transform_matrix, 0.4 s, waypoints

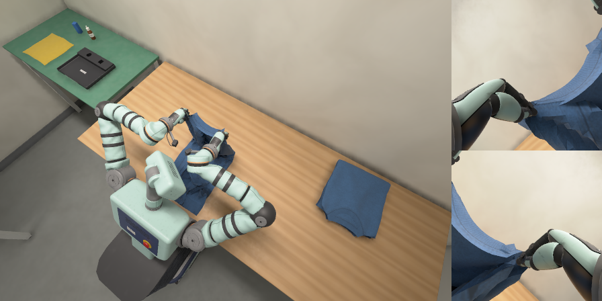R 536 -99 286, 54 0 -84, 84 0 54, 0, tips 11 40 104, 17 36 103, 3 46 108. L 537 94 285, 54 0 -84, -84 0 -54, 0, tips 10 -40 103, 17 -34 102, 2 -46 108. Base. Camera 189 -335 1048, 36 23 -90, 55 -83 1
right matrix: 0.002 0.840 0.543 0.536 1.000 -0.002 -0.001 -0.099 0.000 0.543 -0.840 0.286; gripper: 0.000; thumb: 0.011 0.040 0.104; index: 0.017 0.036 0.103; middle: 0.003 0.046 0.108
left matrix: -0.003 -0.839 0.544 0.537 -1.000 0.001 -0.004 0.094 0.003 -0.544 -0.839 0.285; gripper: 0.000; thumb: 0.010 -0.040 0.103; index: 0.017 -0.034 0.102; middle: 0.002 -0.046 0.108
base: 0.000 0.000 0.000

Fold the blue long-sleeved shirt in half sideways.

right matrix: 0.003 0.841 0.540 0.534 1.000 -0.003 -0.002 -0.100 0.000 0.540 -0.842 0.286; thumb: 0.015 0.057 0.097; index: 0.016 0.028 0.100; middle: 0.004 0.033 0.102
left matrix: -0.002 -0.841 0.542 0.535 -1.000 0.001 -0.003 0.094 0.002 -0.542 -0.841 0.286; thumb: 0.014 -0.055 0.096; index: 0.016 -0.028 0.099; middle: 0.004 -0.034 0.102
